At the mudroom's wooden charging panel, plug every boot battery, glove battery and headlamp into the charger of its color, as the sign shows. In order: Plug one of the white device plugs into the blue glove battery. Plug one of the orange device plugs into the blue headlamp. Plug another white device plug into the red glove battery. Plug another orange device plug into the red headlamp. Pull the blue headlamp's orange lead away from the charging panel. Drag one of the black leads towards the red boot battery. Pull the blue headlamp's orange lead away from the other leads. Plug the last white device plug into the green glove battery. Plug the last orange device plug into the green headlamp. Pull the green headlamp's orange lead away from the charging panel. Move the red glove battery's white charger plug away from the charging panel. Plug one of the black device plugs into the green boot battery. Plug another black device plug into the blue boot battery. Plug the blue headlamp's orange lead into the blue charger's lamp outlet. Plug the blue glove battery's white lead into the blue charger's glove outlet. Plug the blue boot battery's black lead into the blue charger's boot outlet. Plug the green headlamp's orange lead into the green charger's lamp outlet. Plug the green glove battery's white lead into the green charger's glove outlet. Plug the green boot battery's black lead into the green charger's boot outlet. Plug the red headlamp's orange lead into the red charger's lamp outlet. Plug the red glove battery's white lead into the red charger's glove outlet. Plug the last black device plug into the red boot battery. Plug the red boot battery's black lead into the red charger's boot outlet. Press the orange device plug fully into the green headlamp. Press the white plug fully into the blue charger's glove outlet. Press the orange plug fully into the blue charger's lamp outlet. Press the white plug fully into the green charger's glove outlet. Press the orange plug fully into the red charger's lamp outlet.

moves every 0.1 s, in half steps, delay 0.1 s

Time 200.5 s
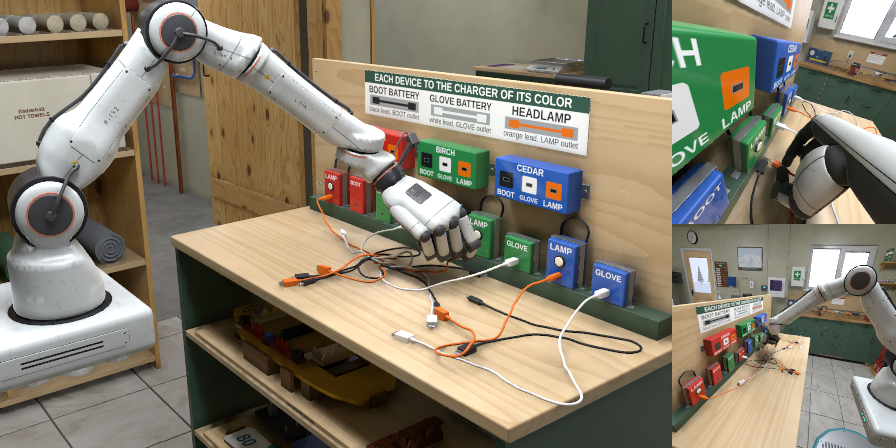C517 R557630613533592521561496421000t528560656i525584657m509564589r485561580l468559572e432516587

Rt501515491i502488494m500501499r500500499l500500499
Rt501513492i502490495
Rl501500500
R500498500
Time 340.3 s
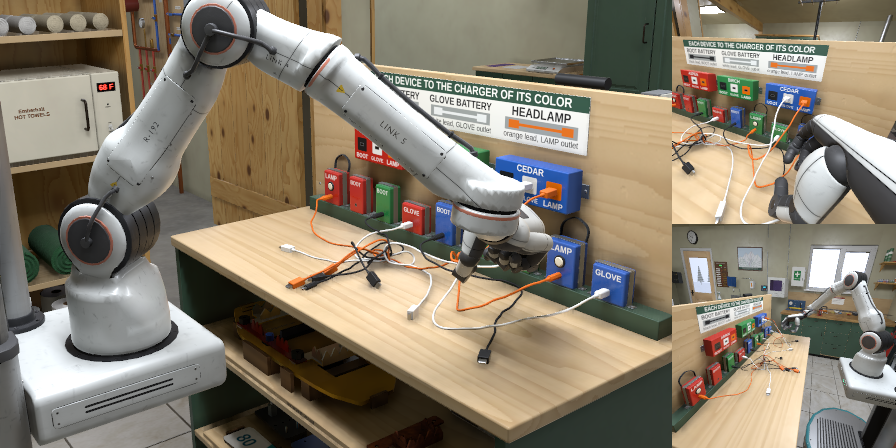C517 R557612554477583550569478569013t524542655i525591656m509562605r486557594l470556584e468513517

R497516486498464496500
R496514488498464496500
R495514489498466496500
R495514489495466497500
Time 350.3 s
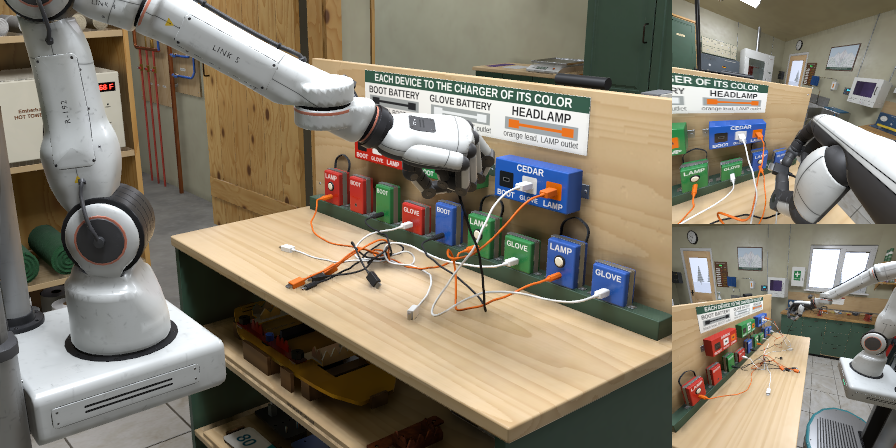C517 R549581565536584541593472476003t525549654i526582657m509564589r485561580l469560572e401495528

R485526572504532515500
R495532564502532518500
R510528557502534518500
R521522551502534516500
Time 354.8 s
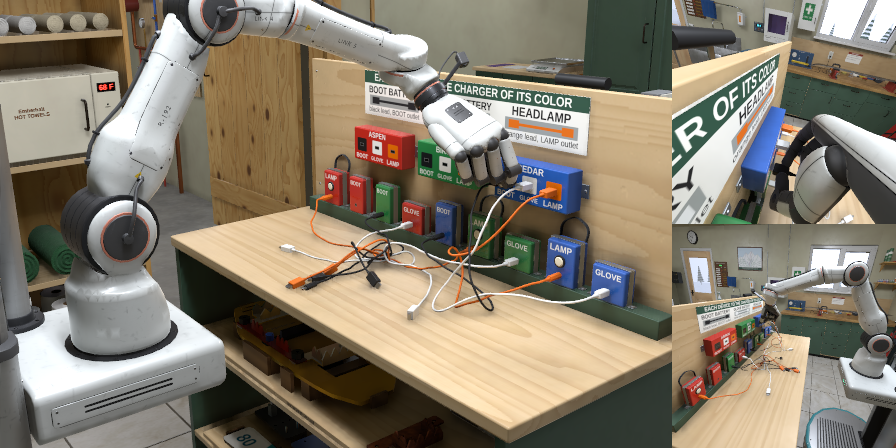C517 R574591604534592519548500413003t525549654i526582656m509564589r486562579l469559572e451507558

R503498502500500500500t504529484i506473483
R507498504498502499500t504531483i505471481
R508500506500504500500
R508500506502504501500
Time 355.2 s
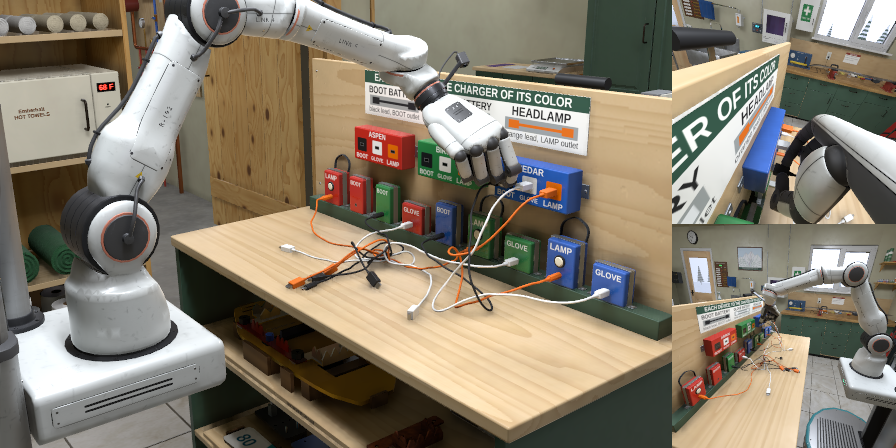C517 R574591604535592518546500411003t525549654i526582657m509564589r486562579l469559572e452508559

R509500504
R511500505
R511500505500500500500
R511502505
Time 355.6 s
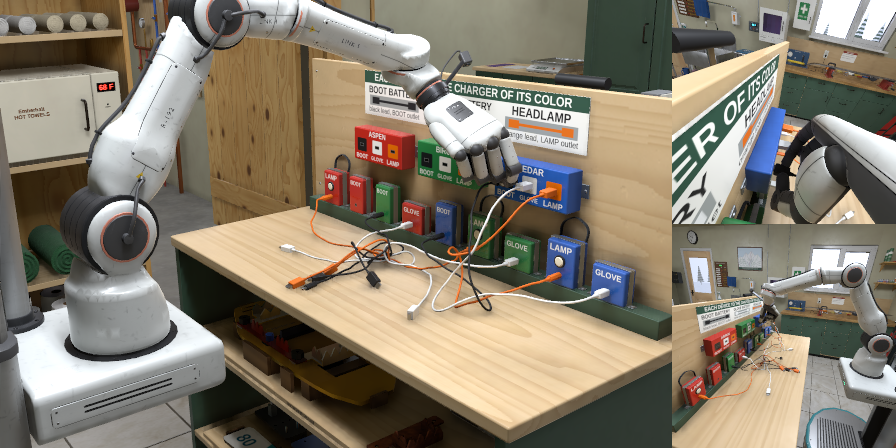C517 R575590605535592518545500411003t524549654i526582657m509564589r486562579l469559572e453509560

R513502506
R514502507
Rt505531483
hold
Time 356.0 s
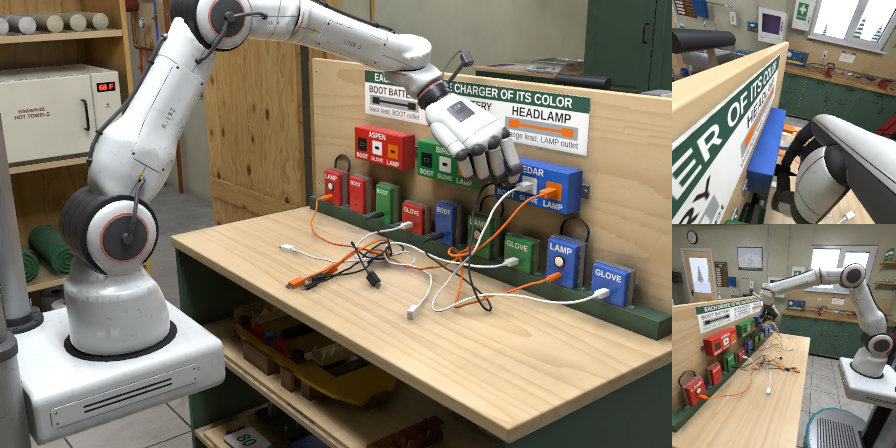C517 R576590605536592517544500410002t522550654i526583657m509564589r486562579l469559572e454509561

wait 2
R511504502
hold
R511504502
R509504501
R506502499
R501502498t506523488i505476485
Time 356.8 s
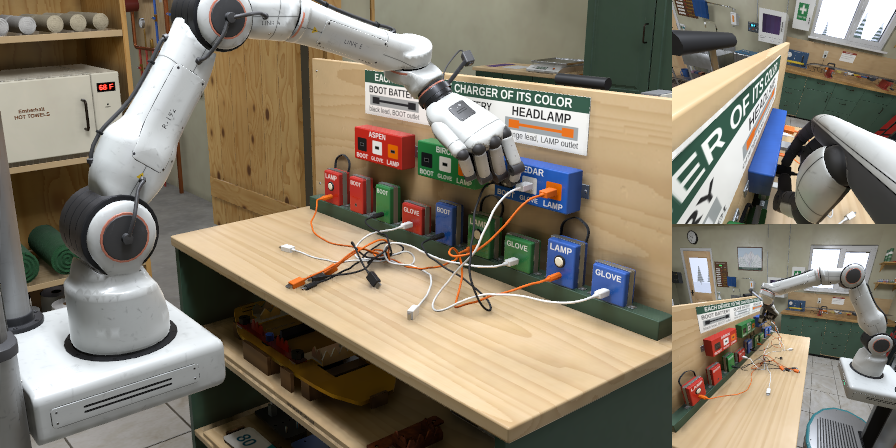C517 R576590605536592518545500410002t521550654i526583657m509564589r486562579l469559572e454509560

Rt502508497i502491496
R501502498t500499500i500501500
Rt500499500
Rt500498500i500502500
Rt500498500i499503500
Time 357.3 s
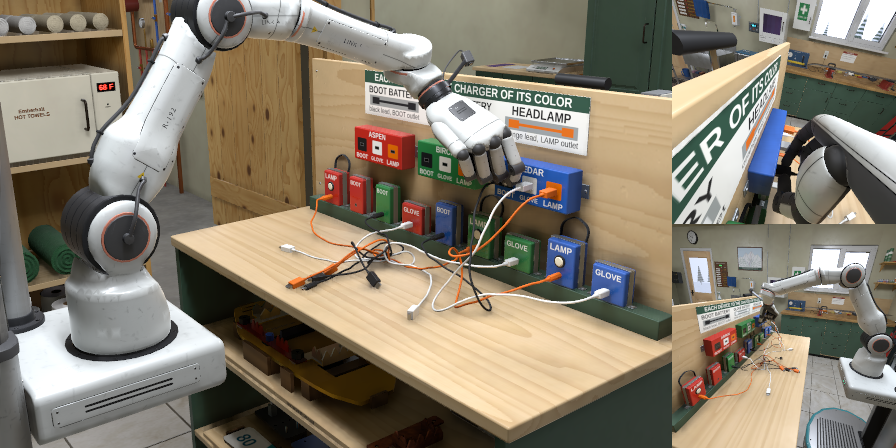C517 R576590605536592518545500411004t521548654i526583657m509564589r486562579l469559572e454509560

Rt501496500i499507500m500499503r500499502l500499502
Rt502496500i499508500m500499508
Rt503498501m500499508r500497508l501497507
Ri499507501m500500509r500498505l501498505
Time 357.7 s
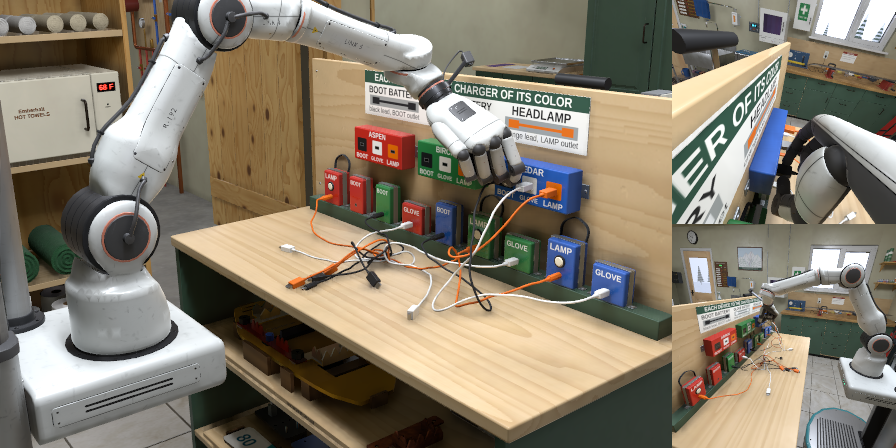C517 R576590606535592517545500411009t522544654i525586655m509563594r486560581l468558574e454509561

Rm500499507r500498509l501498508
Ri499507502m500498506r500499507
Rt500501500m499500503r500499506l501499505
Ri498507503m499500503l501500502
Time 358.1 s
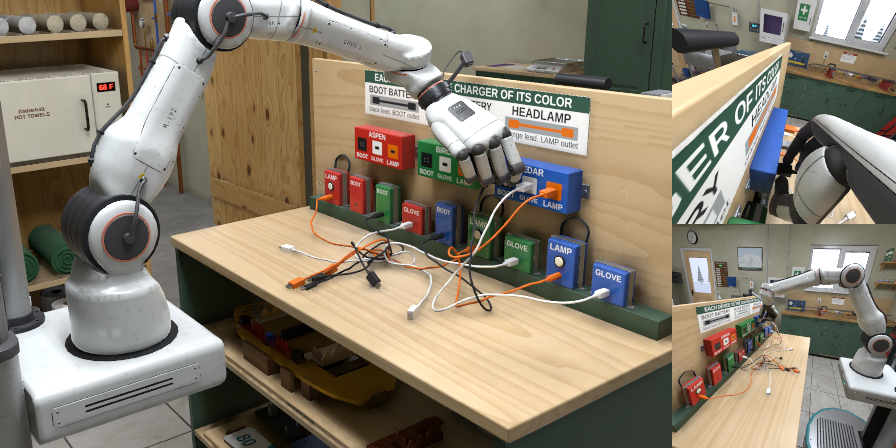C517 R576590606535592517545500411009t524544655i525587655m509561603r486557592l469555583e454509561

hold
R501498491
R496496488
R490492483
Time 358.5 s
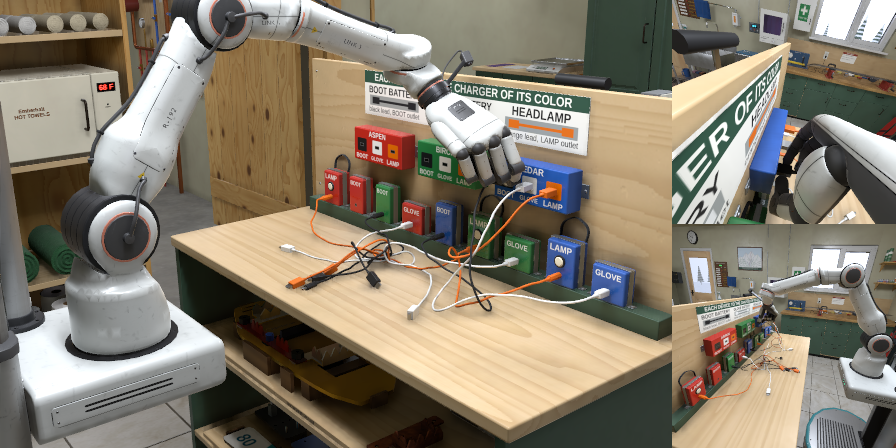C517 R575590606536592517545499411009t524545655i525589657m509561605r486557594l470555584e453509560

R482486480i499506502
R473478479t500497500i499504500
R464468478500496500500t500491500i500504499
R459466475498490499500t499486503i499508501
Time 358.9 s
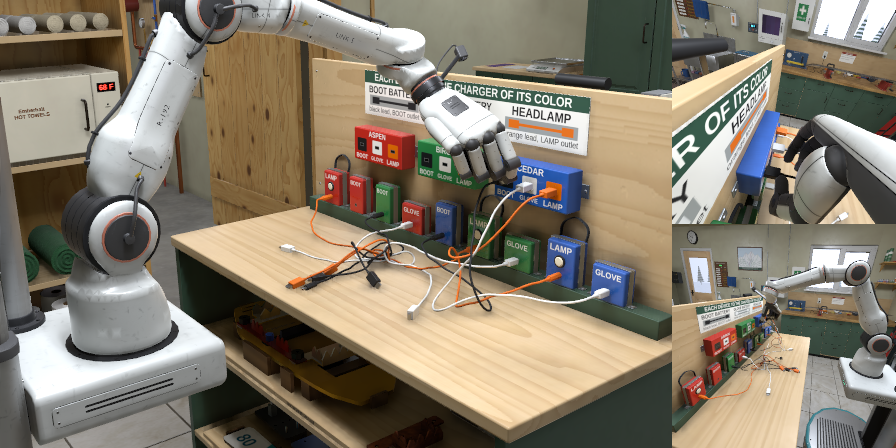C517 R570586601535592518546500411016t524541655i524596658m508561606r486557594l470555584e448504556

R460474480493480496500t496485512i497512512
R465482491491472492500t497486518i498510517
R467490499491468492500t499490515
R464492503491466492500i500504506
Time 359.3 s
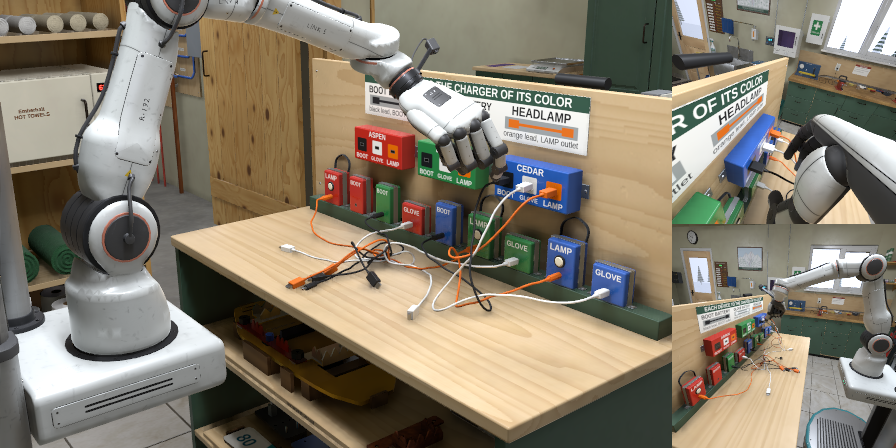C517 R563582600536591520562492422042t521522673i521609674m508561606r486557594l470555584e437499548

R463494504494466491500t501497503
R464496507494466491500t500499501i500502501
R466496508494466491500t500501500
R464496510496466492500t500501499
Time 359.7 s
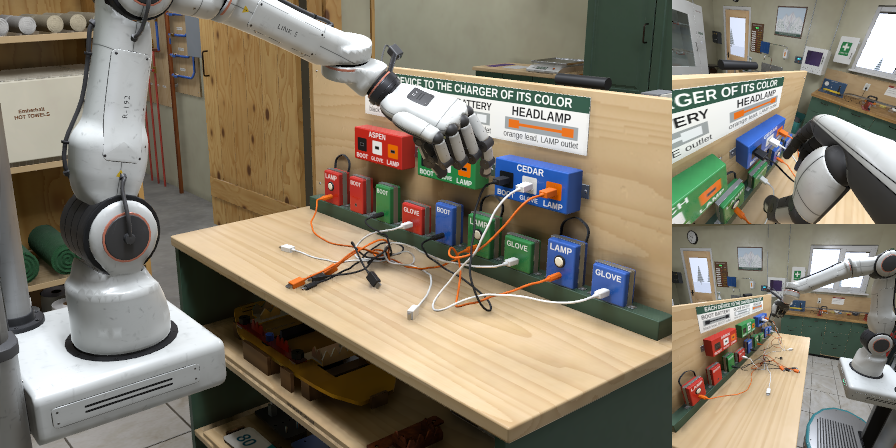C517 R555581602537590525579484441045t521520676i521612676m508561606r486557594l470555584e427496540

R463498509496466492500
R461498508496466492500
R461498508496466492500
R462498510497464493500
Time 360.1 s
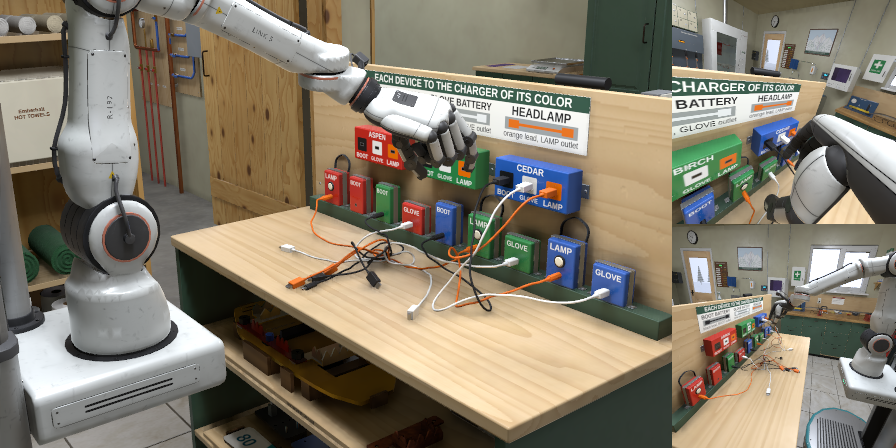C517 R547580604535589530590476464045t522521675i521612676m508561606r486557594l470555584e418494533

R462498510497464493500
R462498510498466492500
R459498511498466492500
R459500511497464493500
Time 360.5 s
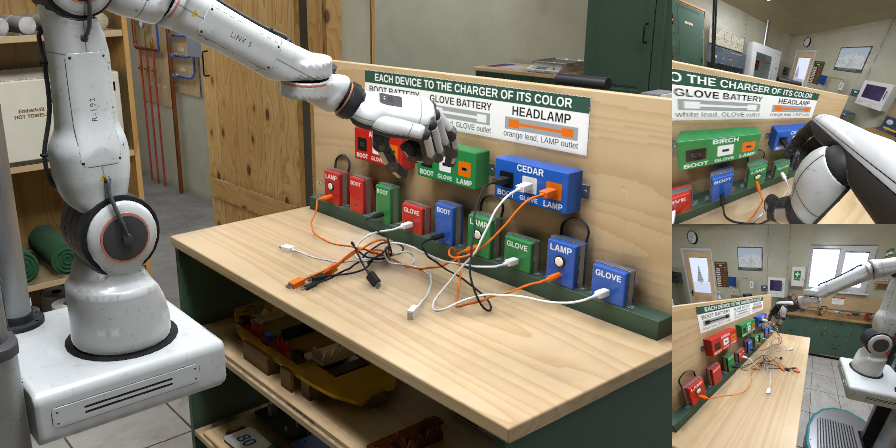C517 R538580608531588537595470490045t522521675i521612676m508561606r486557594l470555584e410495527

R461498512496464495500
R461498512496464495500
R461500512497464493500
R458500513498464496500
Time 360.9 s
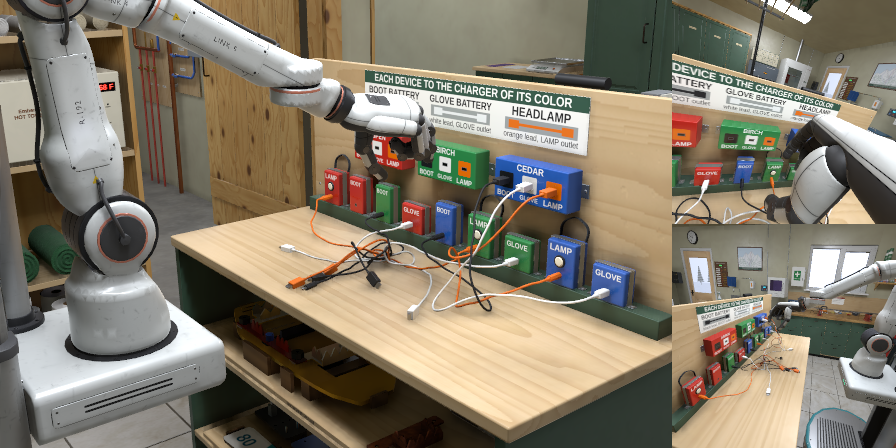C517 R529580611525588541592466517045t522521675i521612676m508561606r486557594l470555584e404495523

R458500513498464496500
R459502514495464497500
R459504514495464497500
R461506515494464498500
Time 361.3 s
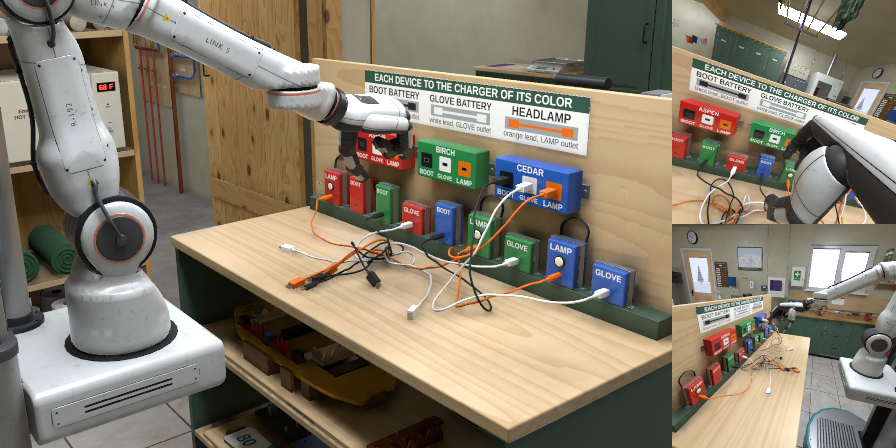C517 R519581614516588544583464542045t522521675i521612676m508561606r486557594l470555584e401496523

R464512514494464501500
R468518512493464503500
R473524511492464504500
R476528510491464506500
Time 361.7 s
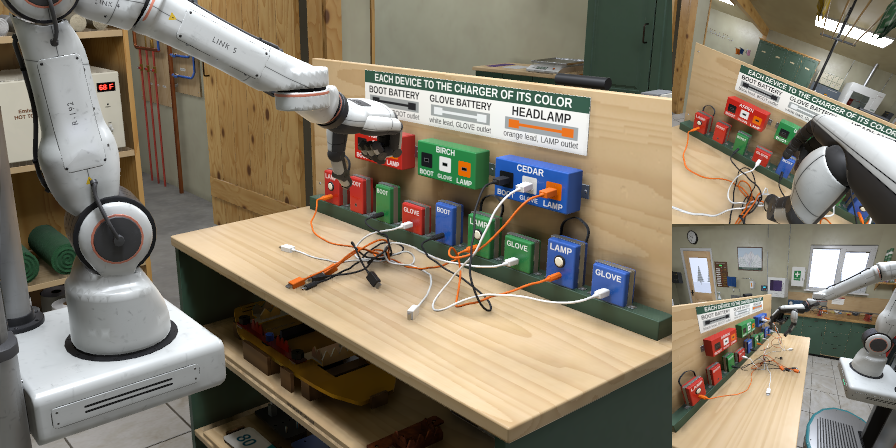C517 R511585617504591541569468565045t522521675i521612676m508561606r486557594l470555584e404495525

R483534508492464509500
R486536507491464510500
R491536506491466510500
R491536506493466510500
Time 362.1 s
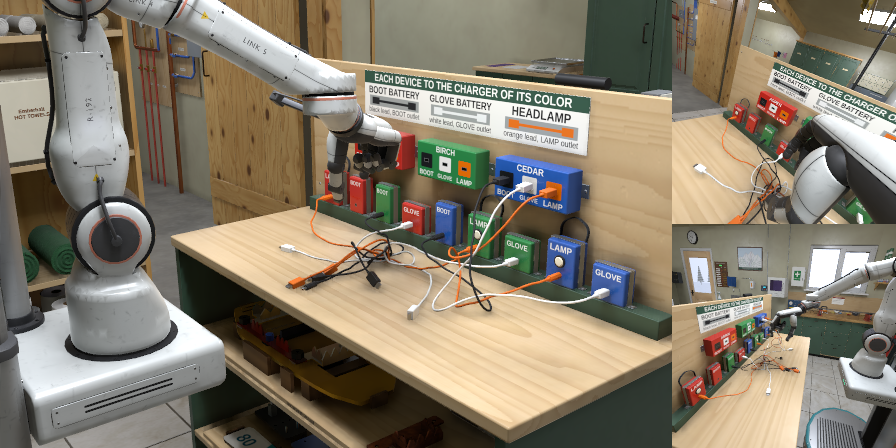C517 R506592618488594533551477583045t522521675i521612676m508561606r486557594l470555584e417494531

R491536506493466510500
R491534506493466510500
R491532506493464510500
R489532505494464508500
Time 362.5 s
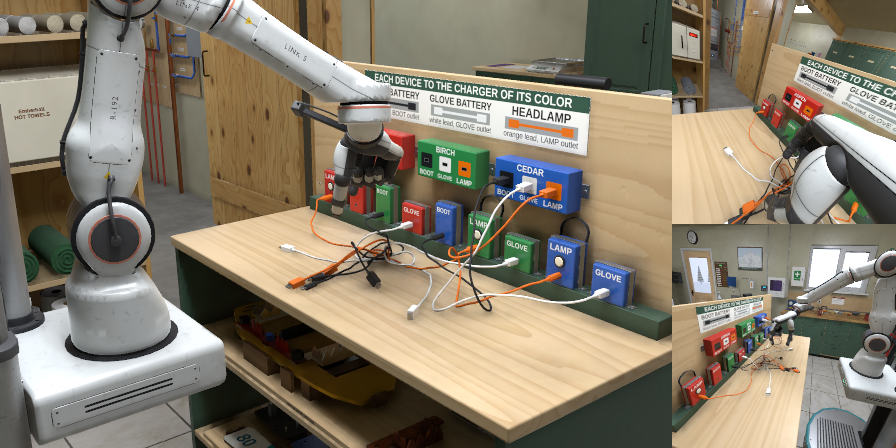C517 R503600619474594523528485595045t522521675i521612676m508561606r486557594l470555584e432496538

R489532505493464507500
R489530505493464507500
R491528506493464507500
R489528505496466507500
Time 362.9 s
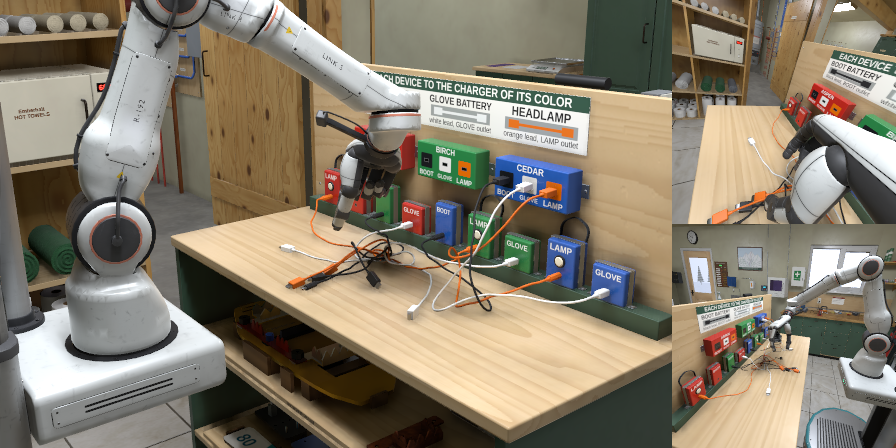C517 R501607620465593509502491600045t522521675i521612676m508561606r486557594l470555584e445501544

R489528505496466507500
R489528505494464506500
R489528505494464506500
R488528504493464503500
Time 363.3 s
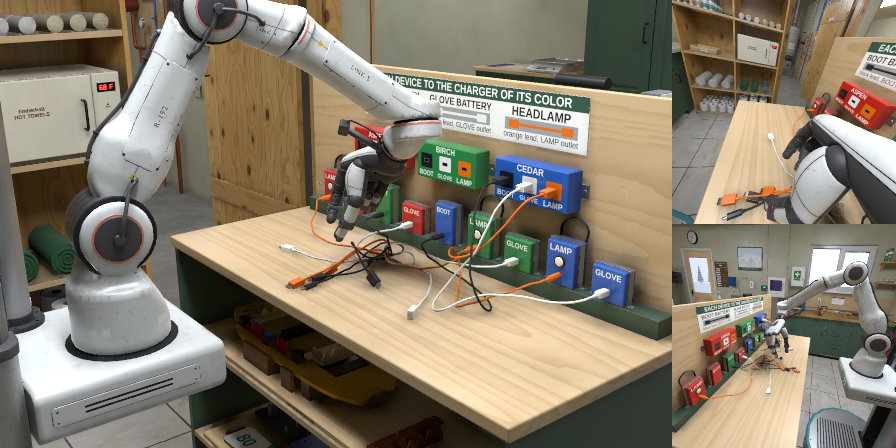C517 R498614620460592495475495597045t522521675i521612676m508561606r486557594l470555584e456507552

R488526504493464503500
R488524504493464503500
R489524505493464503500
R491522503493466503500
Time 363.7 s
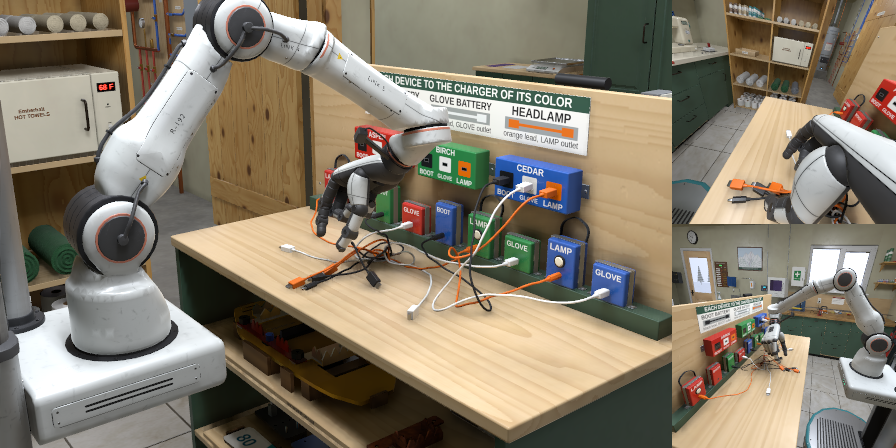C517 R496619621462590479450499586045t522521675i521612676m508561606r486557594l470555584e463514560

R493514500496480502500
R496504499
hold
hold
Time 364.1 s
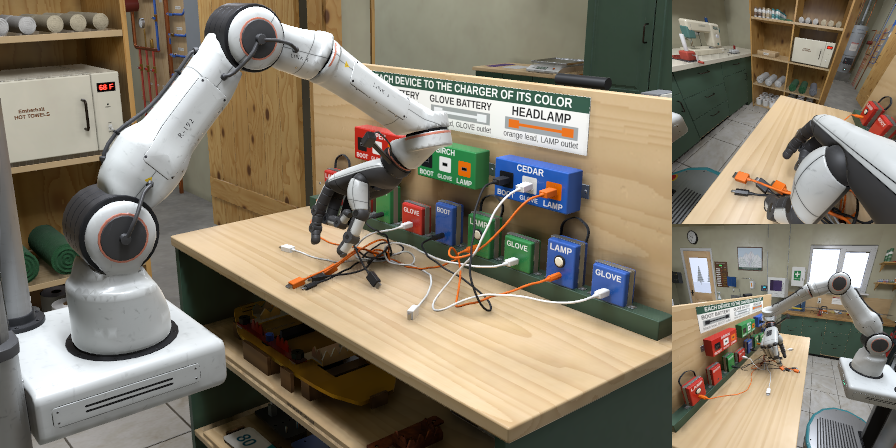C517 R495621621464590474442500581045t522521675i521612676m508561606r486557594l470555584e465517563

hold
R486504495503500502500
R470512492508500506500
R457518488512500508500
R453522488513500509500
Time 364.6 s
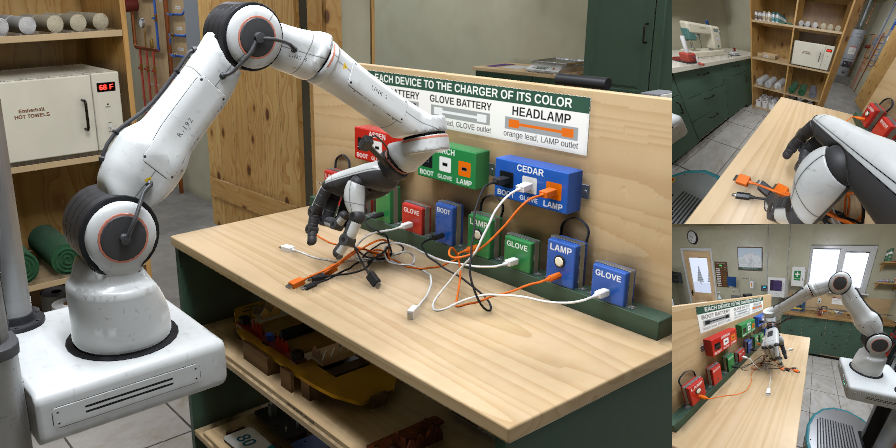C517 R491623620461589478442495581045t522521675i521612676m508561606r486557594l470555584e464516562

R455526489513498509500
R463530490510498509500
R480530494506500506500
R496528495
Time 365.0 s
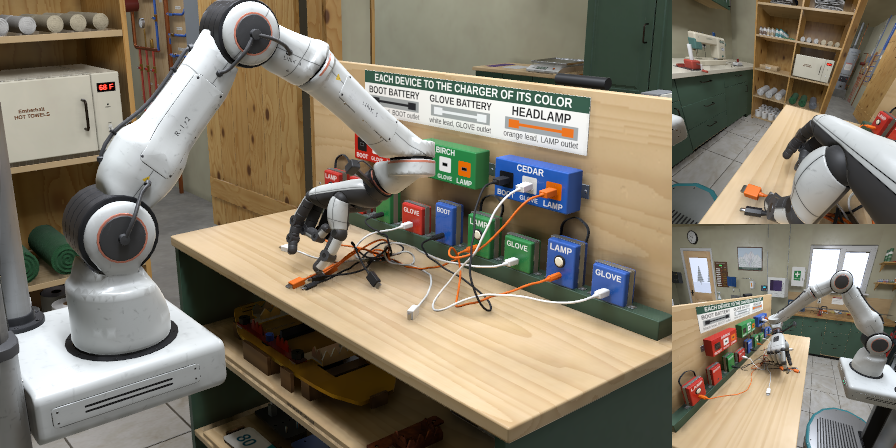C517 R482629618456588485442485580045t522521675i521612676m508561606r486557594l470555584e465516562

R511516488
R519506479t498500500
R523498472
R525498474t498498501
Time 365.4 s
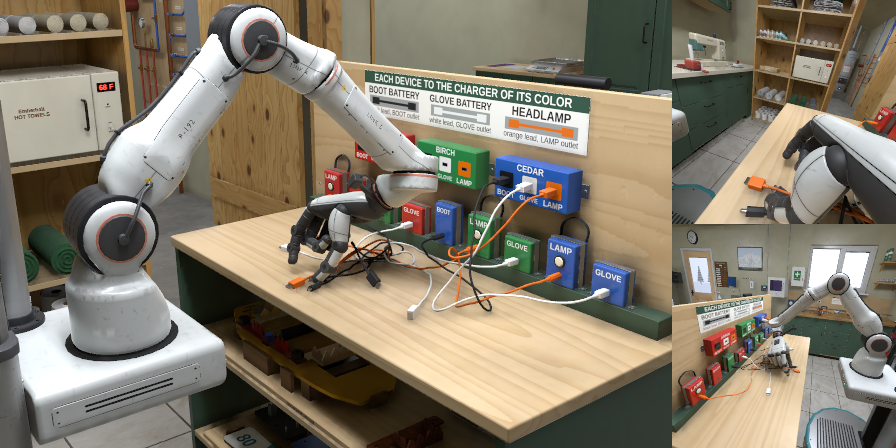C517 R485632616455588485442484580043t521522675i521612676m508561606r486557594l470555584e467518561

R525500474
R523500472t499498500
R522500474t499499499
R521496476t500499498i500497495
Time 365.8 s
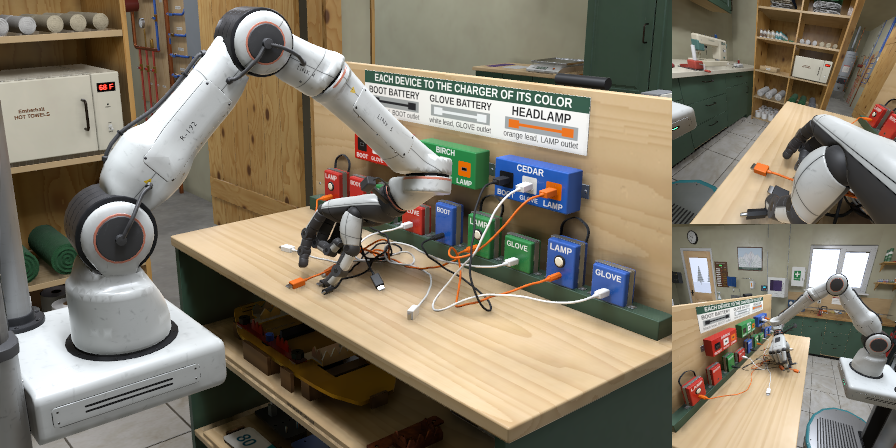C517 R491632610455588485442484580043t520522675i521612676m508561606r486557594l470555584e470519559

R513482485t501504493i501491484
R503470495t502509485i502489481
R493480503498500496500t502508482i502490487
R486498507493500496500t502505488i502490496
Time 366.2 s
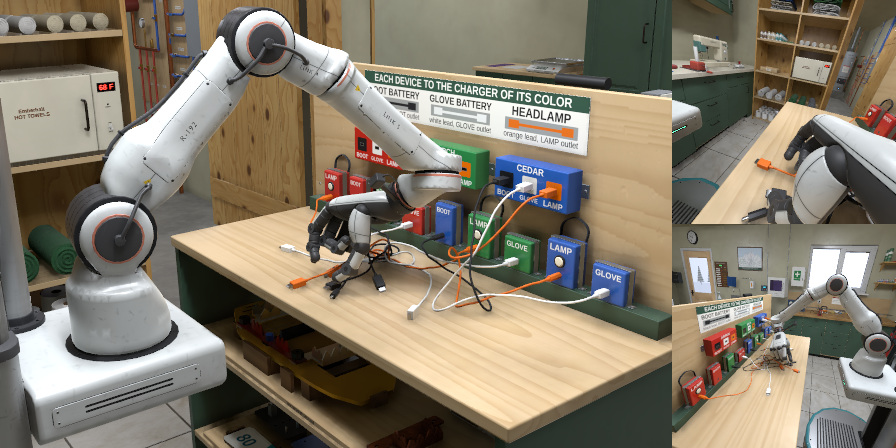C517 R493628608456588485442485580030t522530663i523600658m508561606r486557594l470555584e469517557

R483506510493500496500t502507495i501495500
R482508512493498496500t501510499i500495500
R483508510492500494500i500497500
R483506510493500493500t499497501i501496498m500500499
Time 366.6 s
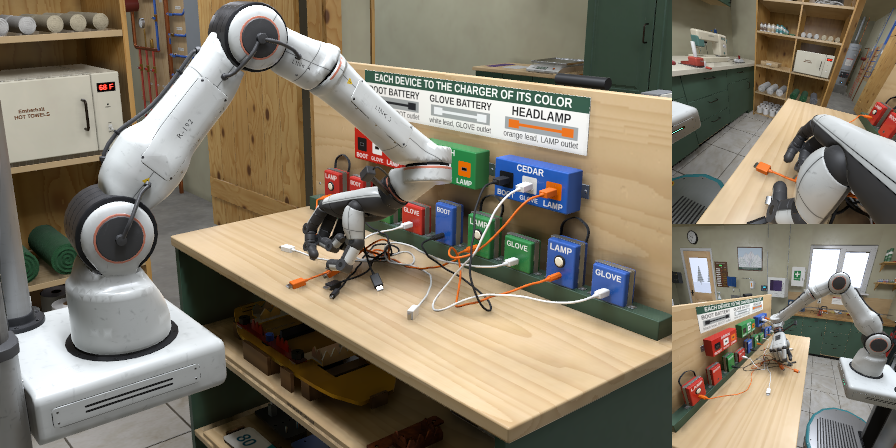C517 R490630610459589480442491581016t524539655i524593657m508561605r486557594l470555584e466516559

R483506508494500494500t501507496i503486494m500500496r500500497l500501497
R483506508494500494500t501502499i500499500m500501500r500500501l500500501
R491502506t501507498i500497500m500501500r500500499l501500500
Rt500499502i498507503m500500503r500500502l500500502
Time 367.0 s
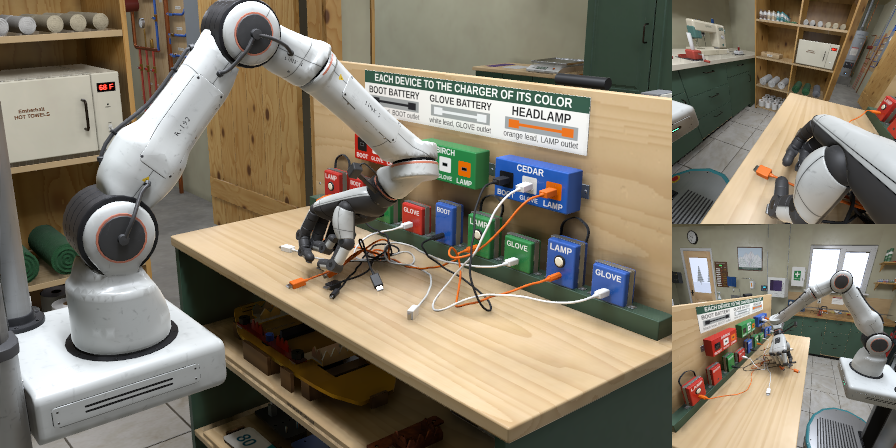C517 R487632612463589475441498581009t525543653i526587655m509562604r486557593l470556584e463515561

R499498497500500500500
Rm500500501
Rt500499500i500501500
R498500499
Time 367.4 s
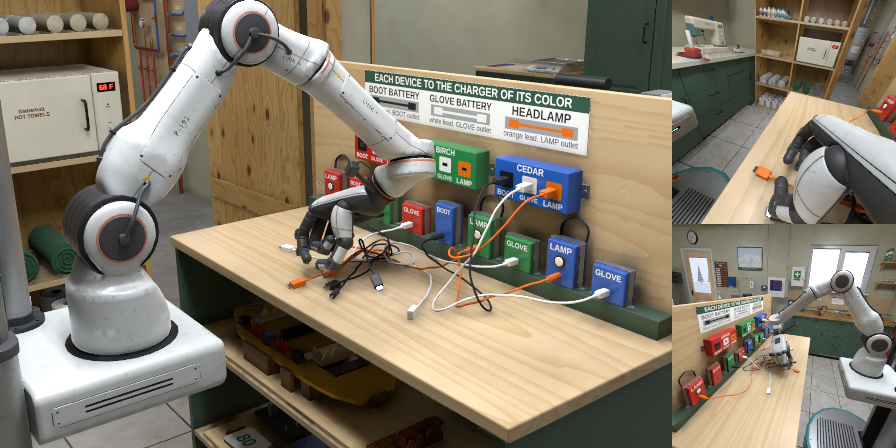C517 R487632612463589475441498581013t524542655i525591656m509562605r486557594l469556585e463515560

hold
hold
hold
R498500499
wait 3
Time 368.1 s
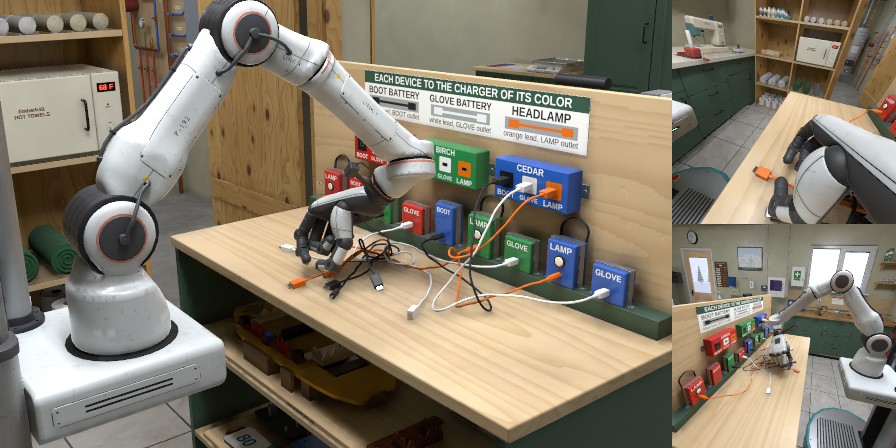C517 R487632612463589475441498581013t524542655i525591656m509562605r486557594l469556585e463515561

R487504487500514500500
R475510476500526500500
R473516472500528500500
R477520477501522498500
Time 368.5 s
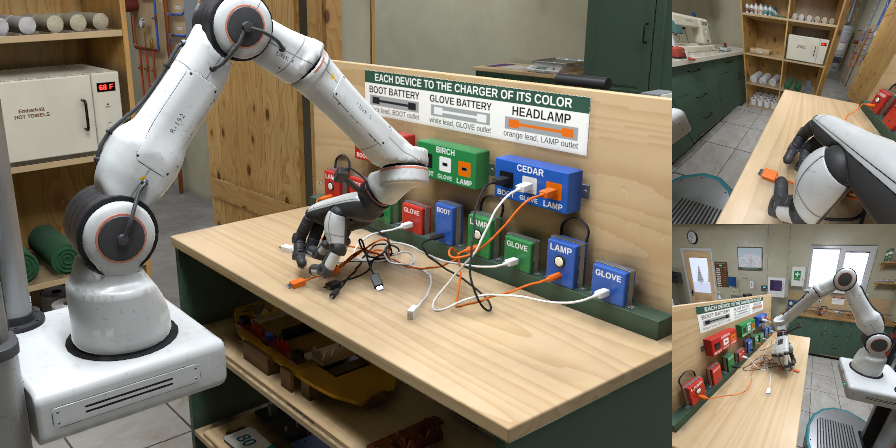C517 R483634609459589480454498589013t524542655i525591656m509562605r486557594l469556585e461511556

R486524488501512498500
R493524496
R498522499500500500500
R500516500
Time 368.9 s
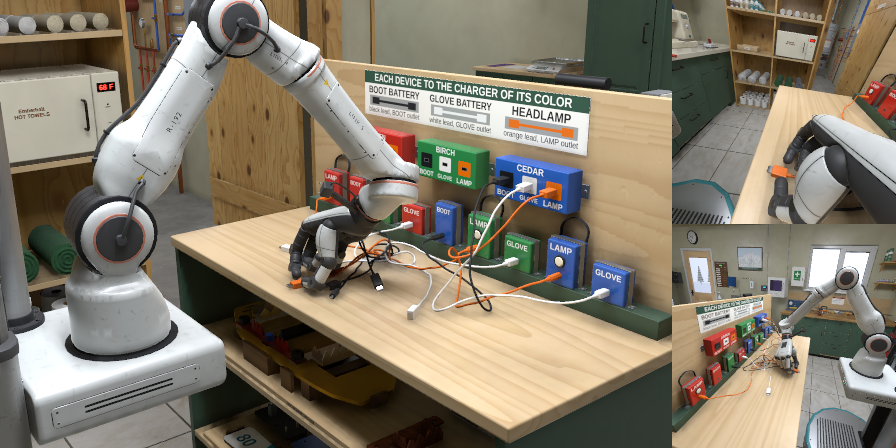C517 R481640608459589483459498591013t525542654i525591656m509562605r486557594l469556585e461511556

R498508499
Rt498505501i500496501
R497506498
Ri500496501
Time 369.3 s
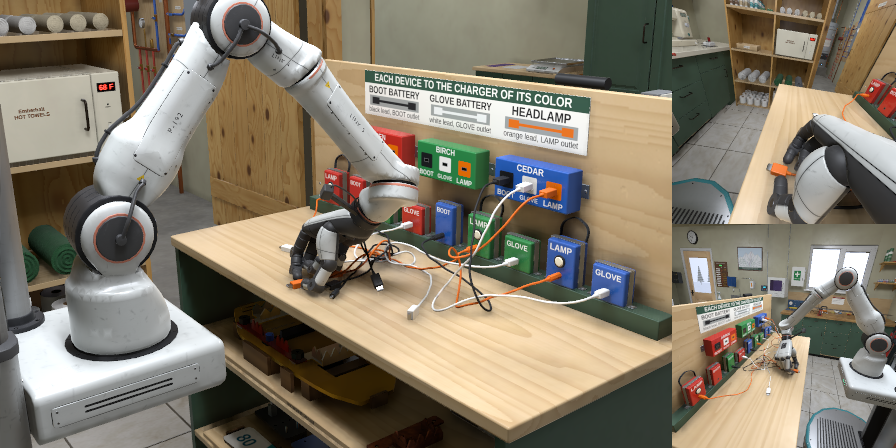C517 R481640608459590483459499591008t526545654i525588656m509562605r486557594l469556585e461511556

Ri500495500
Ri500495500
Rt498502500i500495500
Rt498499500i500499500
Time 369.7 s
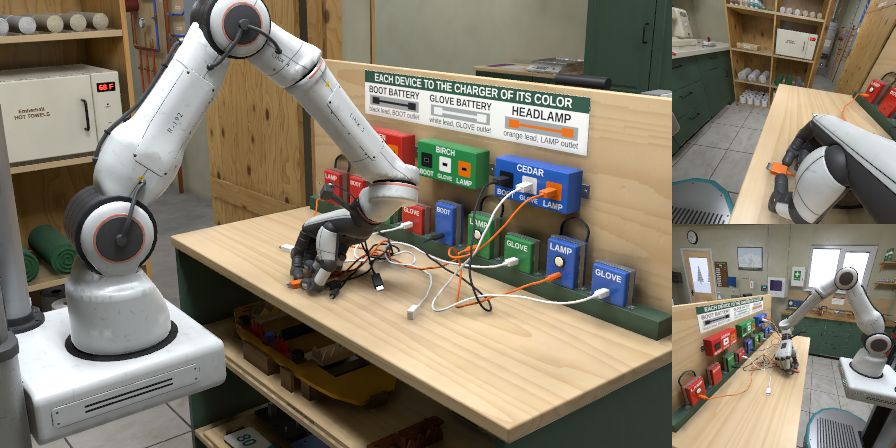C517 R481640608459590483459499591005t526547654i525584656m509561605r486557594l469556585e461511556

Rt498501499i500498499m500500499r500500499l501500499
Rt499504499i501496498m500500496r500500496l501500496
Rt499506498i501494497m500500495
Ri501495498m500500495r500500496l501501496
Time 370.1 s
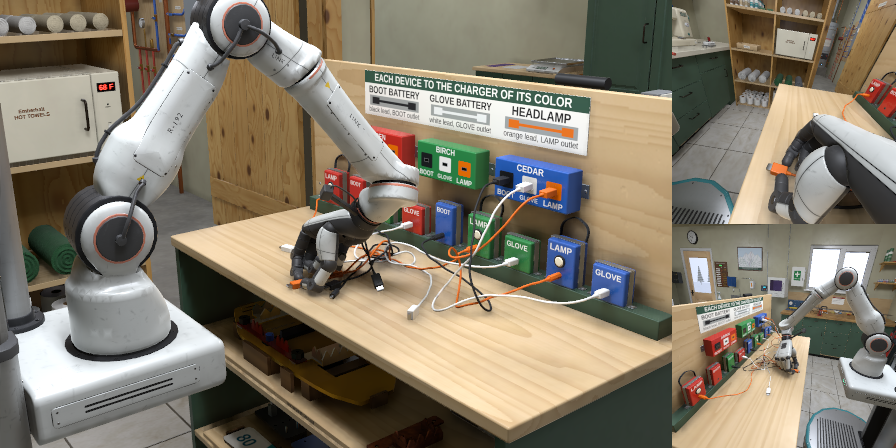C517 R481640608459590483459499591004t526547653i526582655m509562601r486557591l470556582e461511556

Rt499507499i501495498m500500495r500500496l501501496
Rm500500496r500500496
Rm500500496r500501496l500501497
Ri501494498m500500496r500501496l500501497
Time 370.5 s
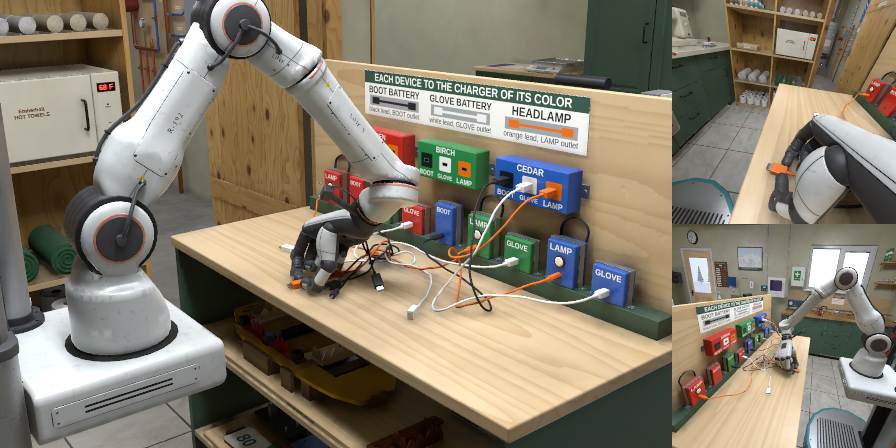C517 R481640607459590483459499591003t526548653i526582656m509562596r486557586l470557577e461511556

Rm500500496r499501496l500501497
R497502501t499510497i501491496m500501497r499501497l500501497
R497492501t501517493i503485492r499502498l500501499
R498478499t501523490i504480488m500502499l500500499
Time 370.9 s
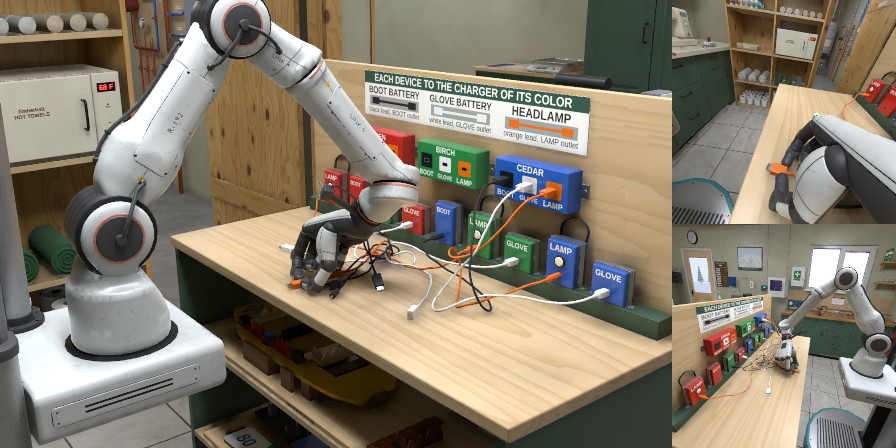C517 R481640608459590483459499591003t526548654i526582656m509563591r486559582l469559574e461511556

R499466497501508498500t502521491i504481489m500501498r500502498l500500499
R502462497501516498500t501517493i502483491m500501497r500501497l500501498
R505466496501526496500t501512495i502487494m500501497r500501497l500501497
R511472495500534493500i503487493r499502498l500501499
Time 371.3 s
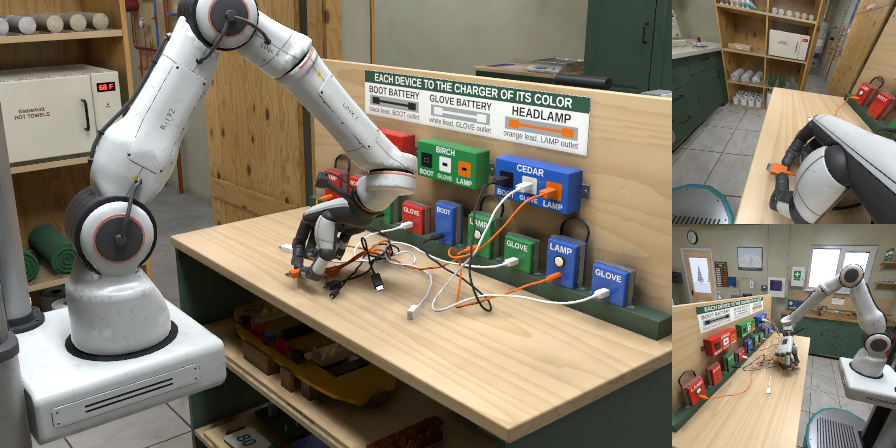C517 R482633608459591488469499595003t525549654i525582657m509564588r486560579l469560572e455506551

R513474495501538491500t501515493i503485492
R513476495501536491500t502518492i504482490m500500501r500501500
R516478494501536491500t502520491i503480489l501499501
R518478495501536491500t503522489i503478487
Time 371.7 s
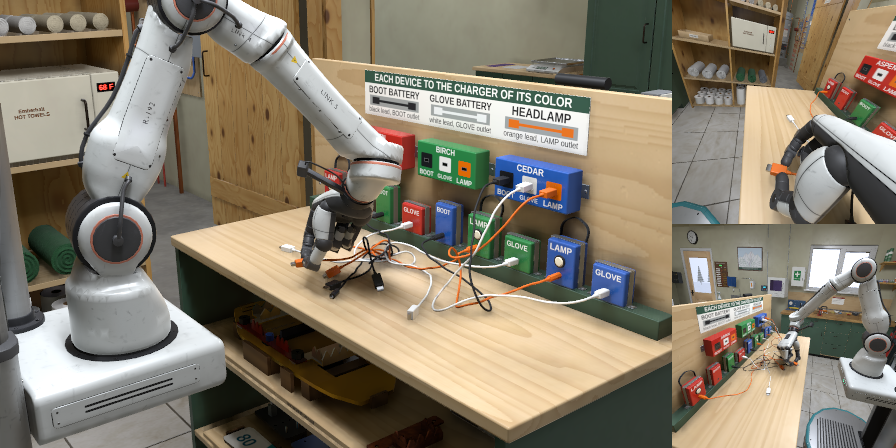C517 R485628608463593499497499600002t525549654i533581657m509565588r486562579l468560572e445500544

R518476495501536491500t503523488i497478485
R518476495502536489500i495479486
R521478495502536489500t506523489
R521478495501536491500
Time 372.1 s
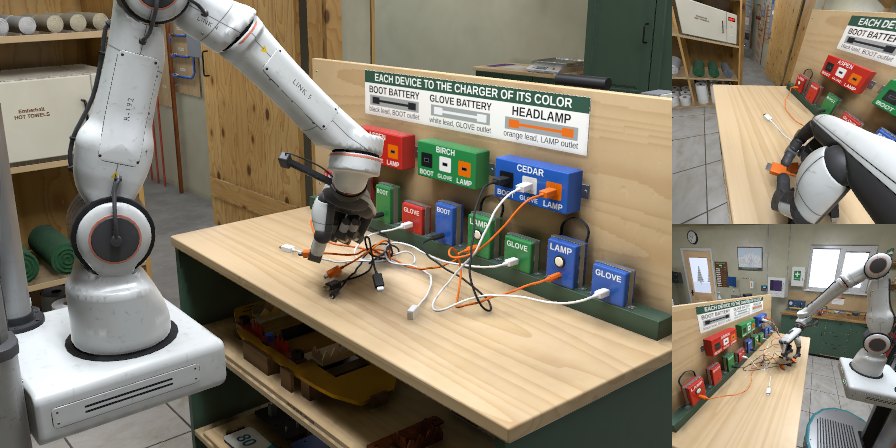C517 R490623607471595510525497597003t524549654i525582657m509565588r486562579l469559572e433497538

R522476496501536491500
R522474496502536489500
R523474494502536489500
R523476494502536489500
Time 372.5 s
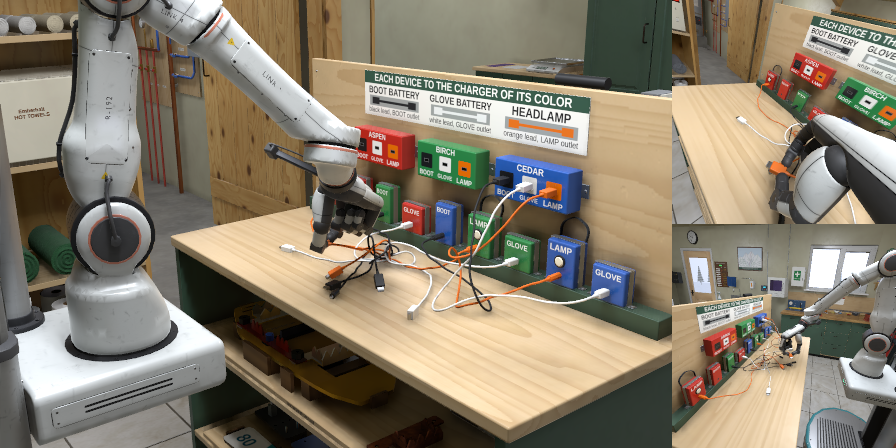C517 R496618607481596518550493586003t525549655i526582657m509565588r486562579l469559572e422495533

R525476495502536489500
R524474497504536491500
R525472495504536491500
R527472496504538491500
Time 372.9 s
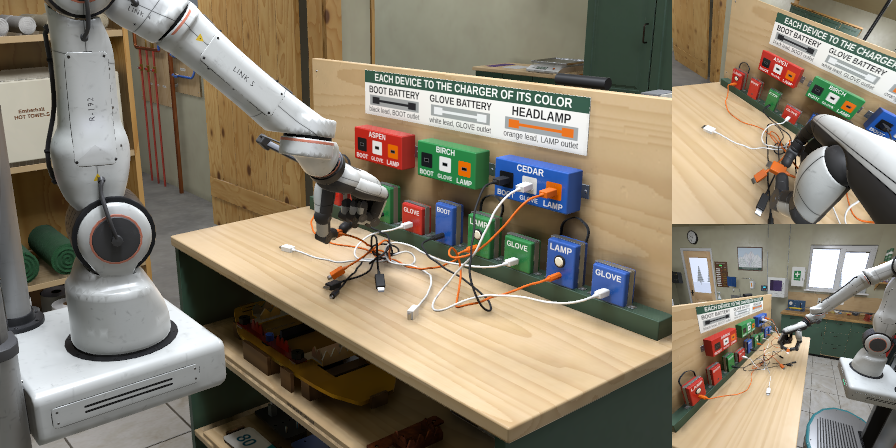C517 R502613606493597525571487569003t525549655i526582657m509565588r486562579l469559572e411494529

R527472496506538492500
R528470495507536493500
R528472495506536494500
R529470496506536494500
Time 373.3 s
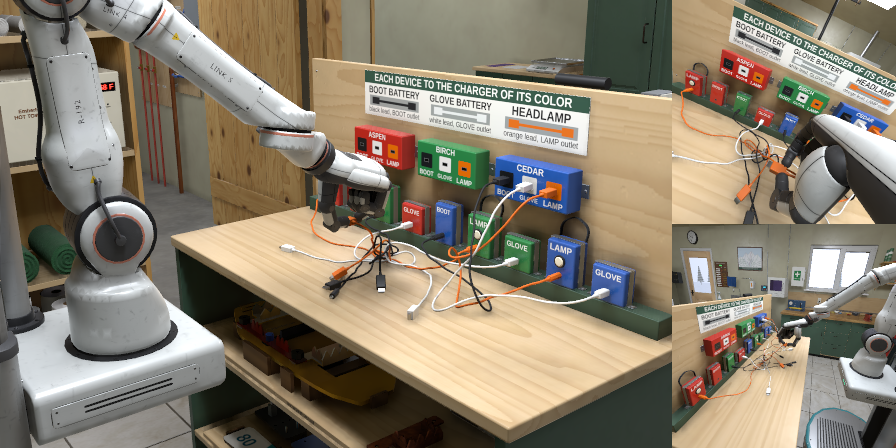C517 R509607606505595530587481546003t526549655i526582657m509565588r486562579l469559572e405495525

R530470498506536494500
R530470498507536497500
R530470498508536498500
R528470497508536498500
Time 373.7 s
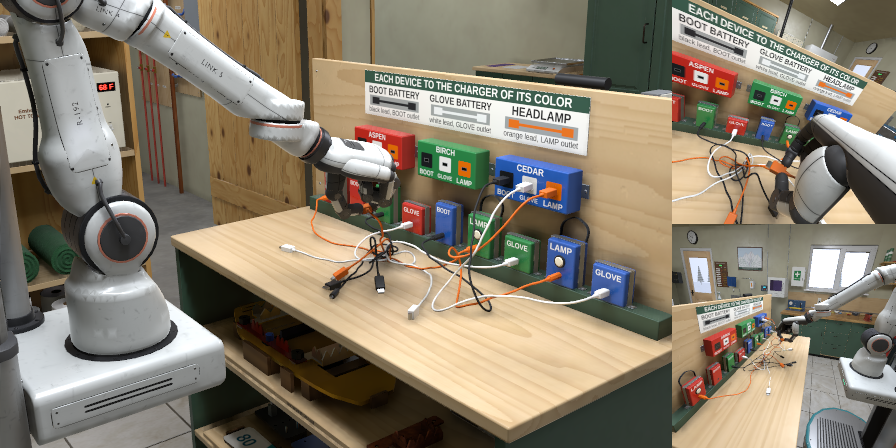C517 R516601605516593532595477519003t526549655i526582657m509565588r486562579l469559572e404495523

R528470497507536497500
R528472497507534500500
R530474498507534500500
R531476501506536502500
